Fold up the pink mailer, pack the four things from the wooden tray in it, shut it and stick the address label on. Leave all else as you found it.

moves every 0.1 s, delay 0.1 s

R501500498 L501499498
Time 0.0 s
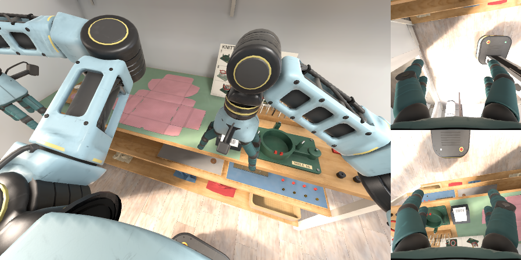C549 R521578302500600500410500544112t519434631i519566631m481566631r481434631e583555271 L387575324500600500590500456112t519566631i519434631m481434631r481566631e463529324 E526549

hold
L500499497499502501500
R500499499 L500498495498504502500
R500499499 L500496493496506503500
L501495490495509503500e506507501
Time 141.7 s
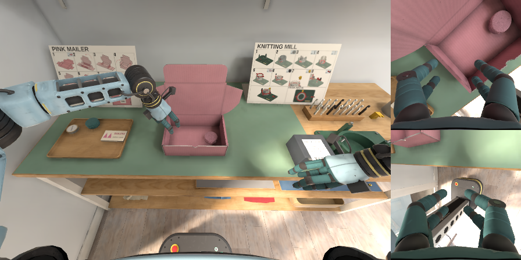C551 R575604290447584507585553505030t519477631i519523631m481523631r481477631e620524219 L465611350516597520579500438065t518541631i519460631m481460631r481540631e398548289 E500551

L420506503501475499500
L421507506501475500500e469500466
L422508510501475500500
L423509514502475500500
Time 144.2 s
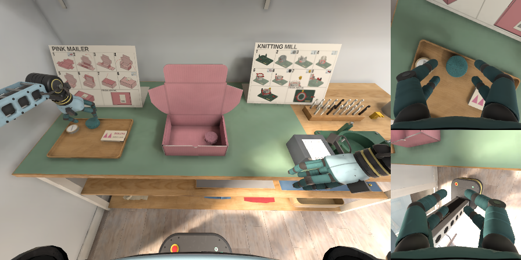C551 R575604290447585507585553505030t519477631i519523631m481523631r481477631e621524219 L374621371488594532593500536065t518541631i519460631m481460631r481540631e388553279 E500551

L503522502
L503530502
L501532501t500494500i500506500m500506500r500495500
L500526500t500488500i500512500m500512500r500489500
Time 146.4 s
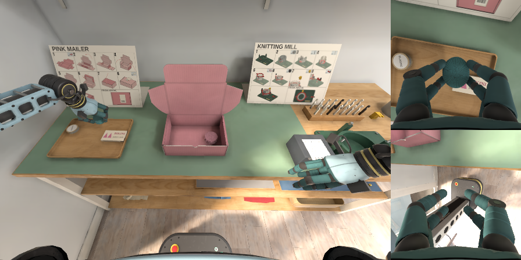C551 R575604290447585507585553505030t519477631i519523631m481523631r481477631e621524219 L399618364497594535600501508035t518526630i519475630m481475630r481526630e383551271 E500551

L578486473499526499500e502493501
L579487473499526499500e504494506
L579487475499527499500
L580487479499527499500
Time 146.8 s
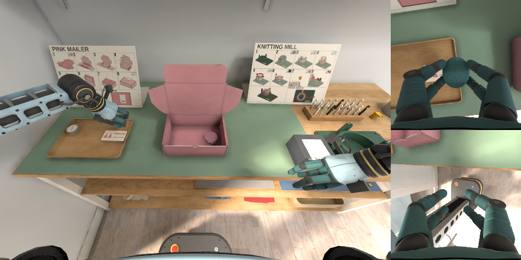C551 R575604290447585507585553505030t519477631i519523631m481523631r481477631e620524219 L426614355507594534597501477035t518526630i519475630m481475630r481526630e383549273 E500551

L581488484499527499500
L582490489499526499500
L582493493500526499500e533495536
L583495496500526499500
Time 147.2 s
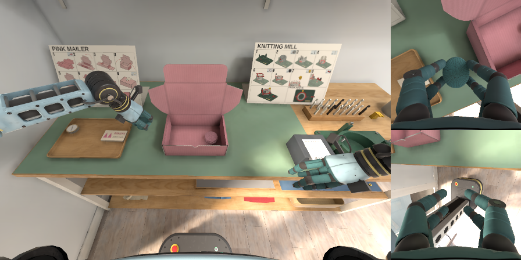C551 R575604290447585507585553505030t519477631i519523631m481523631r481477631e620524219 L454610350517594529586500449034t518526630i519475630m481475630r481526630e392548283 E500551

L583498498500526499500
L583500500500526499500
L583502501500526499500
L582503501501526499500
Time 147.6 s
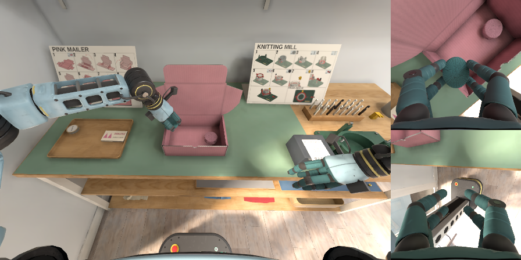C551 R575605290447585507585553505030t519477631i519523631m481523631r481477631e620524219 L483610350525594522566500425034t518526630i519475630m481475630r481526630e409548296 E500551

L581504501501526499500
L572509500501523499500
L558519499501518499500
L538531499501512499500
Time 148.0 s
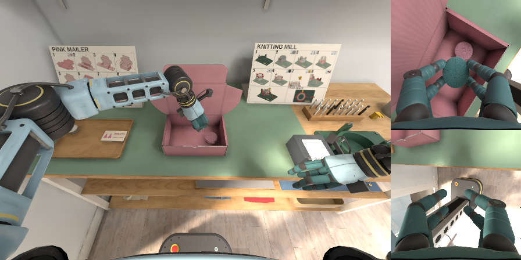C551 R575605290447585507585553505030t519477631i519523631m481523631r481477631e620524219 L509613350530595513542500409034t518526630i519475630m481475630r481526630e430552303 E500551

L520543499
L507543500
L501533499501501499500
L499519499t500495499i500507498m500508498r500492498
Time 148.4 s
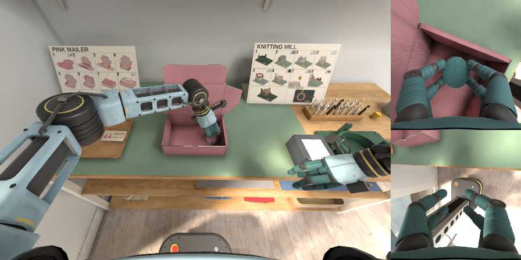C551 R575604290447585507585553505030t519477631i519523631m481523631r481477631e620524219 L517626350531594511534500406034t518526630i519475630m481475630r481526630e436560303 E500551

Lt500499500i500499500m500499500r500499500
Lt500502500i500498500m500498500r500502500
Lt500504500i500496500m500496500r500504500
Lt500511500i500490500m500490500r500511500
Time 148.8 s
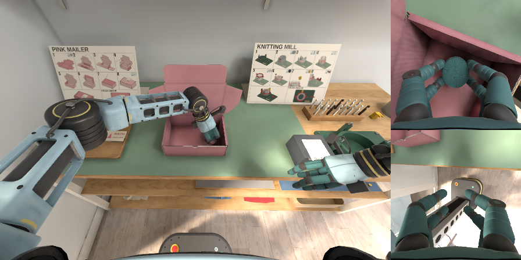C551 R575605290447585507585553505030t519477631i519523631m481523631r481477631e620524219 L517629351532594511534500406039t518527630i519472630m481472630r481527631e436561303 E500551

Lt500514500i500487500m500487500r500514500
Lt500510500i500490500m500490500r500510500
Lt500504500m500495500r500505500
hold
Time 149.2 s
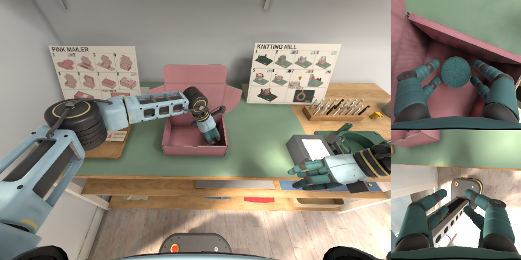C551 R575605290447585507585553505030t519477631i519523631m481523631r481477631e620524219 L517629351532594511534500406063t518540630i519461630m481461631r481539631e436561303 E500551

Li500500501
Li500500501
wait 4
L498499499
hold
hold
hold
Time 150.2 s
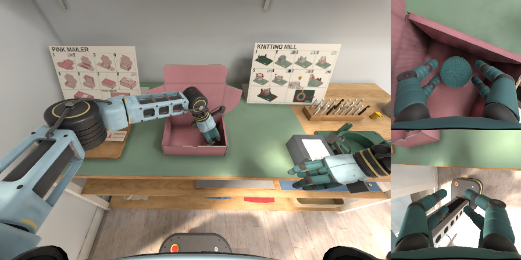C551 R575605290447585507585553505030t519477631i519523631m481523631r481477631e620524219 L516629351532594511534500406063t518540630i519461631m481461631r481539631e436561303 E500551

L499480499
L496462499t500505501i500494500m500494501r500506501
L487454499500501501500e486474501
L474459498499502502500r500505500
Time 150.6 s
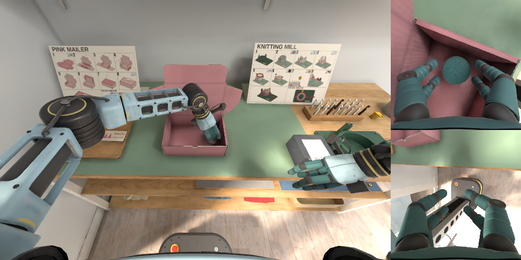C551 R575605290447585507585553505030t519477631i519523631m481523631r481477631e620524219 L516622351532594512534500406067t518542631i519459631m481459631r481542631e433556303 E500551

L455472498498504504500m500498500
L439483498498506505500
L428491498498507506500
L423494497498508507500
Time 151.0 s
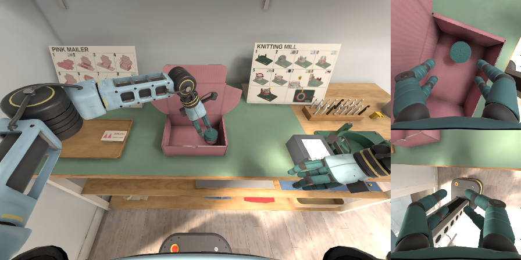C551 R575604290447584507585553505030t519477631i519523631m481523631r481477631e620524219 L500612350528595510529501404073t518545631i519455631m481455631r481545631e420551301 E500551

L422497497497508507500
L422498497497508508500
L422501499497507508500
L422504500498507508500
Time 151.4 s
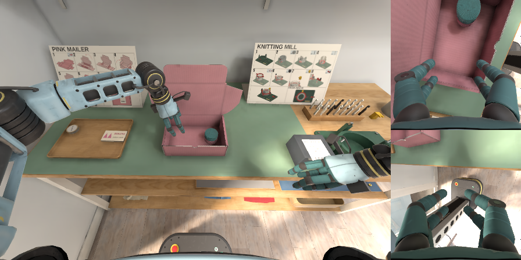C551 R575604290447584507585553505030t519477631i519523631m481523631r481477631e620524219 L474611350521598505520501402074t518545631i519455631m481455631r481545631e405550294 E500551

Re500501501 L423508502498507508500e471498479
L423512503499508508500e475500481
L423514504499508508500e479502482
L423515504499508507500e481503483
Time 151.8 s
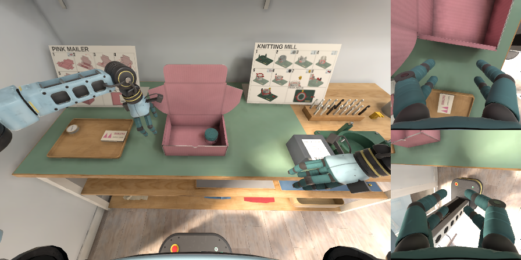C551 R575604290447585507585553505030t519477631i519523631m481523631r481477631e620524219 L448614351513599502512501401074t518545631i519455631m481455631r481545631e395550287 E500551

L423516504499507507500
L424516504499507508500
L424516503499507508500
L428515503500507508500
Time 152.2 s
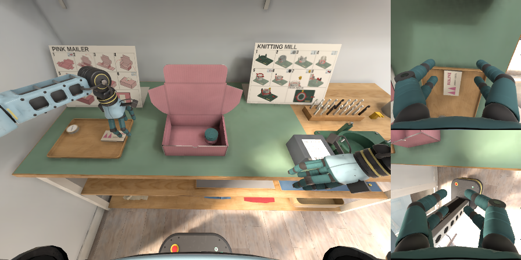C551 R575604290447585507585553505030t519477631i519523631m481523631r481477631e620524219 L422619352506600500503500400074t518545631i519455631m481455631r481545631e390551282 E500551

L449511502
L473506500
L491502500500501502500
L498500499
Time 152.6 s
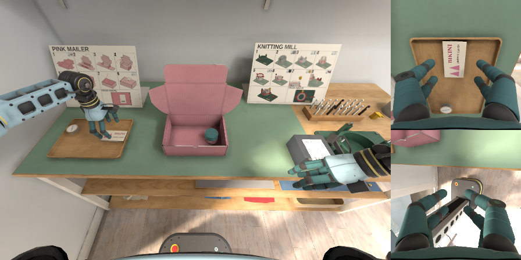C551 R575604290447585507585553505030t519477631i519523631m481523631r481477631e621524219 L406623353501600500498500400074t518545631i519455631m481455631r481545631e389552280 E500551

hold
hold
L500511499500499500500
L501522500
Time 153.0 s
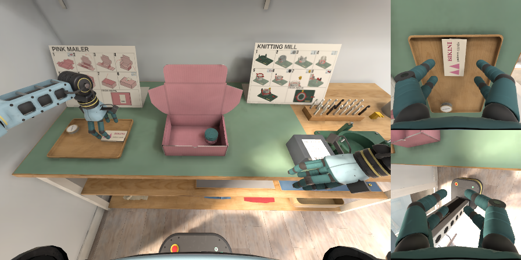C551 R575604290447585507585553505030t519477631i519523631m481523631r481477631e620524219 L405623353500600500497500400074t518545631i519455631m481455631r481545631e389553280 E500551

L501531500500499500500
L501531500
L500526499
L500519498
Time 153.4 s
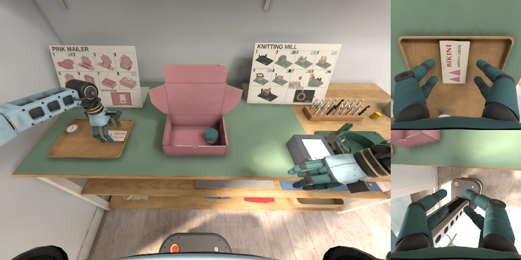C551 R575604290447585507585553505030t519477631i519523631m481523631r481477631e620524219 L406633353500600499498499400074t518545631i519455631m481455631r481545631e391557282 E500551

L500510498
hold
L500501499
hold
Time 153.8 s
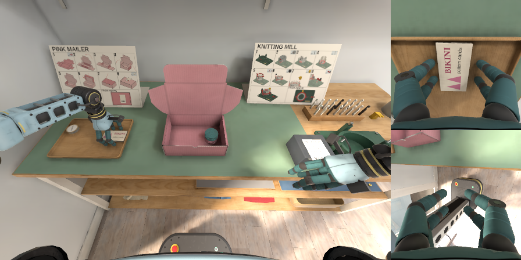C551 R575604290447585507585553505030t519477631i519523631m481523631r481477631e620524219 L406637353500600500498500400074t518545631i519455631m481455631r481545631e391558282 E500551

Lt501489500i500511500m500511500r500488500
hold
Lt500489500i500511500m500511500r500488500
Lt500489500i500512500m500511500r500489500
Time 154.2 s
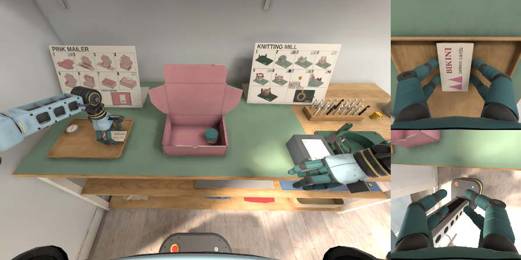C551 R575604290447585507585553505030t519477631i519523631m481523631r481477631e620524219 L406637353500600500498500400056t519535632i519463631m481464631r481536631e391558282 E500551

Lt500497499i500504499m500505499r500496499
Lt500493498i500512498m500513498r500488498
Lt500488497i500520496m500521496r500481496
Li500521496m500521496r500480496
Li500520496
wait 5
L500500499
hold
hold
L502481499
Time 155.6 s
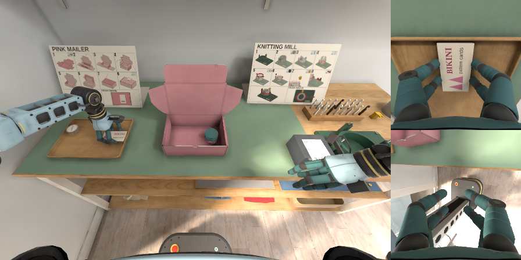C551 R575604290447585507585553505030t519477631i519523631m481523631r481477631e620524219 L406637353499600500498500400053t519534631i519465631m481465631r481534631e391558282 E500551

L507463499
L523455497e497480499
L541460496500499500500
L560469495
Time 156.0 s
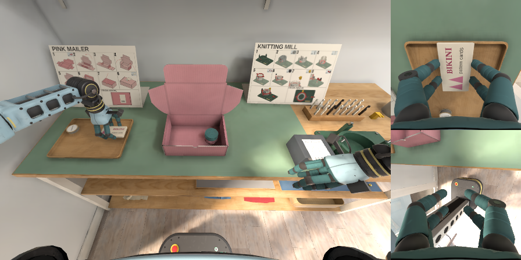C551 R575604290447585507585553505030t519477631i519523631m481523631r481477631e621523219 L412624353500600500498500400053t519534631i519465631m481465631r481534631e390552281 E500551

L571476494
L576479494
L578481493
L578481493
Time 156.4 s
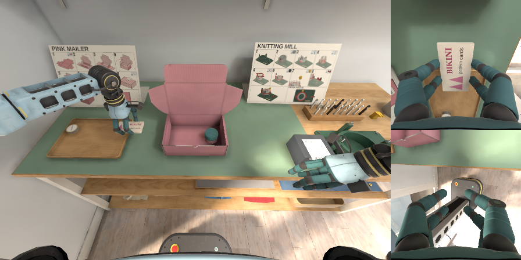C551 R575604290447585507585553505030t519477631i519523631m481523631r481477631e620523219 L437617351499600500499500400053t519534631i519465631m481465631r481534631e397549288 E500551

L578482493e537491526
L578485495
L578490496500499499500
L578496498
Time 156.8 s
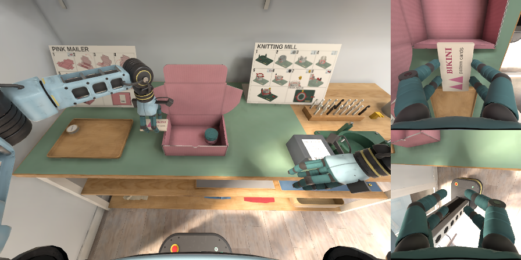C551 R575604290447585507585553505030t519477631i519523631m481523631r481477631e620524219 L465612350499600500499500400053t519534631i519465631m481465631r481534631e411547297 E500551

L575502500
L566511501
L554520501
L537531500
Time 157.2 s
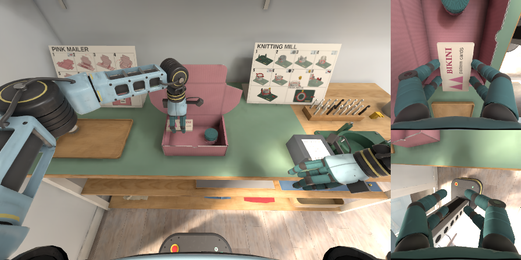C551 R575604290447585507585553505030t519477631i519523631m481523631r481477631e620523219 L488615350499600499500499400053t519534631i519465631m481465631r481534631e429550303 E500551

L521541500
L508549500
L501550500
L499540500
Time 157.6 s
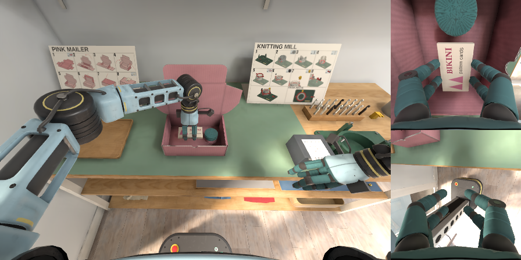C551 R575604290447585507585553505030t519477631i519523631m481523631r481477631e620523219 L494630351499600499500499400053t519534631i519465631m481465631r481534631e437558303 E500551

L498526499t500491499i500515498m500515497r500485497
L498513499t500497500i500505500m500505500r500495500
Lt500501500i500499500m500499500r500501500
Lt500503500i500497500m500497500r500503500
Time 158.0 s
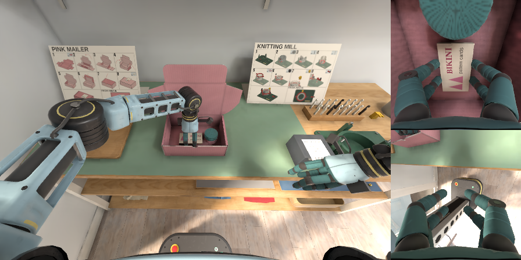C551 R575604290447585507585553505030t519477631i519523631m481523631r481477631e620523219 L494637350500600499500499400055t519534631i519464631m481464632r481535631e438561303 E500551

Lt500505500i500495500m500495500r500505500
Lt500510500i500491500m500491500r500510500
Lt500508500i500493500m500493500r500508500
Lt500505500i500496500r500505500
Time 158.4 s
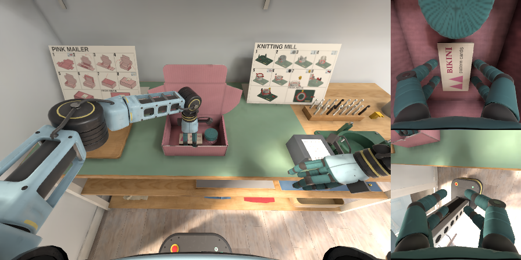C551 R575604290447585507585553505030t519477631i519523631m481523631r481477631e620523219 L494637351500600500500500400070t519543631i519457631m481457632r481542631e438561303 E500551

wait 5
L498499500
hold
hold
L499499499
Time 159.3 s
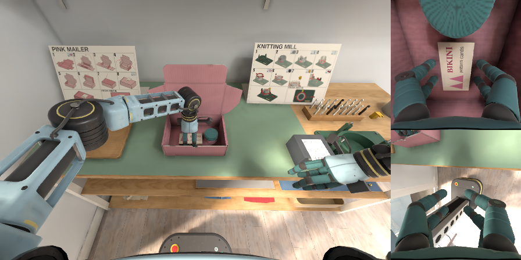C551 R575604290447585507585553505030t519477631i519523631m481523631r481477631e620523219 L494637351500600500500500400072t519544631i519456631m481456631r481544631e438561303 E500551

hold
hold
L499479499
L498459499
L496446498500498500500
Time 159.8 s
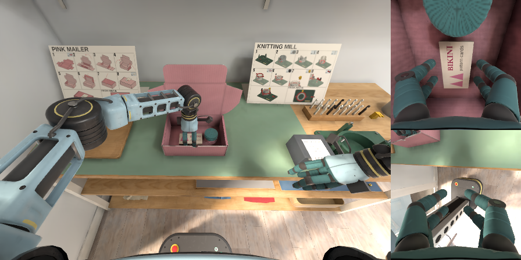C551 R575604290447585507585553505030t519477631i519523631m481523631r481477631e620523219 L494631351500600500500500400072t519544631i519456631m481456631r481544631e436558303 E500551

L490446498500495499500t500497500i500503500m500503500r500497500
L477454497500488498500t500496500i500506500m500505500r500494500
L463463497501481496500t500497500i500503500m500503500r500497500e460479493
L445475497501472495500t500495500i500507500m500507500r500493500
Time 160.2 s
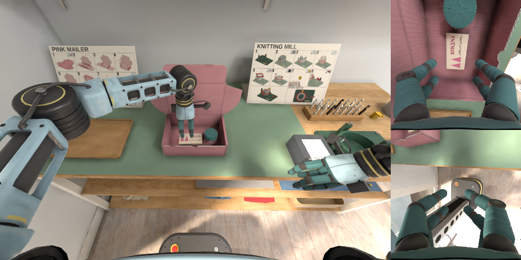C551 R575604290447584507585553505030t519477631i519523631m481523631r481477631e620523219 L487615350502600501512501401065t519541631i519460631m481459631r481540631e426550302 E500551

L432485496501465494500t499500500i500499500m500500499r500501500
L424492496502460493500t500501500i500499500
L420498497503458493500t500502500m500498500
L420502499504458493500
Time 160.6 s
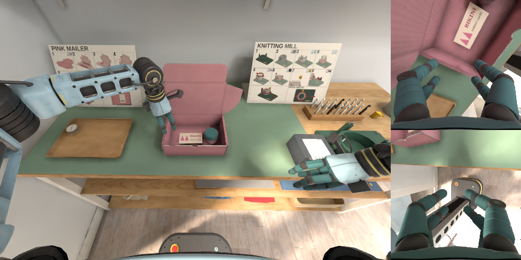C551 R575603290447585507585553505030t519477631i519523631m481523631r481477631e620523219 L464610350508599507553502415065t518541631i519460631m481460631r481540631e404547293 E500551

L420505501505458494500
L420506503506458496500
L421507505507458498500e466501463
L422507507507458500500
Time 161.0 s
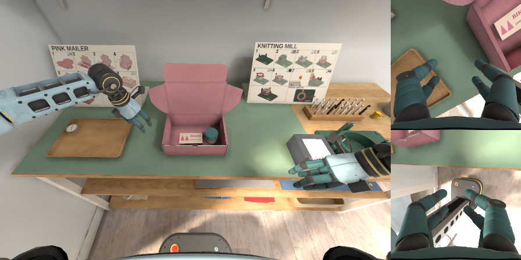C551 R575604290447585507585553505030t519477631i519523631m481523631r481477631e620523219 L436612351508598519588502452066t519541631i519459631m481459631r481541631e388549279 E500551

L423507508508458502500
L423507509508458503500
L423507510509458503500
L422506511509458503500
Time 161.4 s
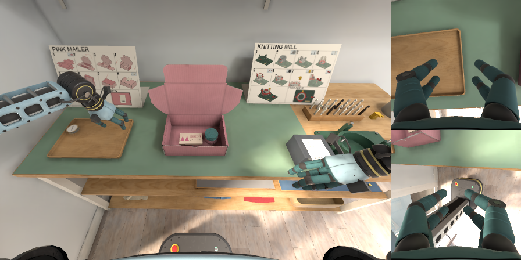C551 R575604290447585507585553505030t519477631i519523631m481523631r481477631e620524219 L409616355495596528600505501066t519541631i519459631m481459631r481541631e382550270 E500551

L423506511509458504500
L423506511509458504500
L423507511509458504500
L423506512509458504500e507503513
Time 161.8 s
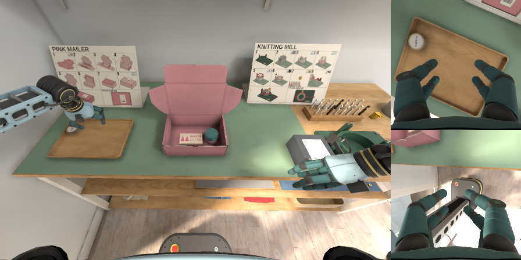C551 R575604290447585507585553505030t519477631i519523631m481523631r481477631e621524219 L382618359476592530587506550066t519541631i519459631m481459631r481541631e381552269 E500551

L423506512509458505500e512503520
L424505513509458505500
L428505512509461505500
L450503508507472504500
